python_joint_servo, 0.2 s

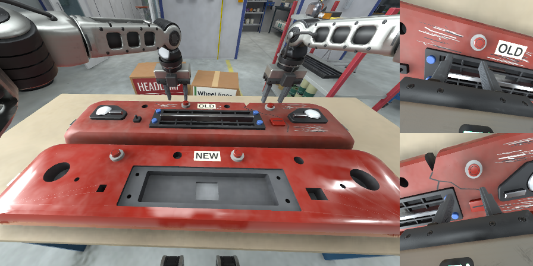R joints 110 31 -122 59 -65 79 -157, 586 -276 67, 6 0 -100, -2 -100 0, 53. L joints 105 12 -110 58 104 -76 42, 600 87 69, 18 -1 -98, -3 -100 0, 53. Torso joints 419. Base. Head 0 45. Camera 121 0 348, 71 0 -71, 0 -100 0
right.servo_j([1.926, 0.549, -2.129, 1.038, -1.141, 1.371, -2.743])
right.gripper.move(0.053)
left.servo_j([1.833, 0.216, -1.918, 1.016, 1.821, -1.328, 0.728])
left.gripper.move(0.053)
torso.move(0.419)
base.move(0.000, 0.000, 0.000)
head.move(0.001, 0.787)

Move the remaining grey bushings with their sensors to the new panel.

right.servo_j([1.813, 0.473, -2.066, 0.777, -1.166, 1.412, -2.887])
left.servo_j([1.754, 0.067, -1.905, 0.742, 1.816, -1.327, 0.619])
torso.move(0.418)
